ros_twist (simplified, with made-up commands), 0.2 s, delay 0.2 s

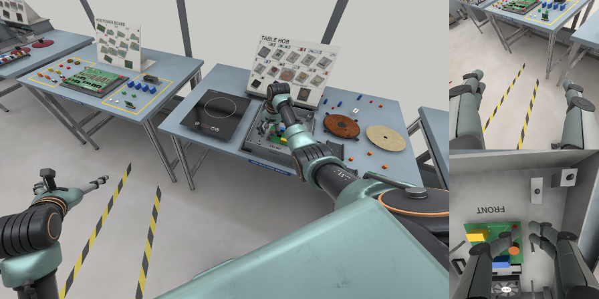R 589 -439 907, 0 0 -100, 71 70 0, 14, tips 0 -16 145, 12 15 147, -12 15 146. L 508 294 1067, 80 13 -59, -2 -97 -24, 126, tips 0 75 145, 12 -74 147, -12 -74 147. Base. Head -22 52. Camera 122 -28 1537, 57 -23 -79, -37 -93 0

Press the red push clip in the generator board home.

right_twist: {linear: {x: -0.002, y: 0.000, z: -0.025}, angular: {x: 0.00, y: 0.00, z: 0.00}}
right_gripper: {position: 0.015}
right_thumb: {thumb_x: 0.000, thumb_y: 0.000, thumb_z: 0.000}
right_index: {index_x: 0.000, index_y: 0.000, index_z: 0.000}
right_middle: {middle_x: 0.000, middle_y: 0.000, middle_z: 0.000}
left_twist: {linear: {x: -0.001, y: 0.002, z: 0.000}, angular: {x: 0.00, y: 0.00, z: 0.00}}
left_gripper: {position: 0.126}
left_thumb: {thumb_x: 0.000, thumb_y: 0.000, thumb_z: 0.000}
left_index: {index_x: 0.000, index_y: 0.000, index_z: 0.000}
left_middle: {middle_x: 0.000, middle_y: 0.000, middle_z: 0.000}
cmd_vel: {linear: {x: 0.000, y: 0.000}, angular: {z: 0.00}}
head: {pan: 0.00, tilt: 0.00}
